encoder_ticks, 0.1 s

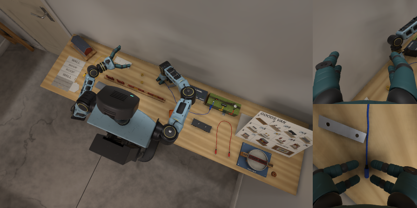R joints 77 12 -105 65 86 -71 -92, 513 -58 15, -3 -4 -100, -85 53 0, 21, tips 19 -19 109, 19 18 109, -19 18 109, -19 -18 109. L joints -25 26 25 140 84 -44 30, 447 225 303, 80 -59 -7, -58 -74 -35, 112, tips 19 66 131, 19 -66 131, -19 -66 131, -19 66 131. Torso joints 790. Base. Camera -10 -197 1294, 23 9 -97, 38 -92 1
2924,2184,849,2786,3021,1236,998,21,19,-19,109,19,18,109,-19,18,109,-19,-18,109,1764,2344,2335,3646,3007,1543,2395,112,19,66,131,19,-66,131,-19,-66,131,-19,66,131,790,0,0,2048

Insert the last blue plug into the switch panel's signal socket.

2922,2184,849,2786,3018,1240,1000,21,19,-19,109,19,18,109,-19,19,109,-19,-19,109,1765,2344,2334,3645,3008,1543,2394,112,19,66,131,19,-66,131,-19,-66,131,-19,66,131,790,0,0,2048
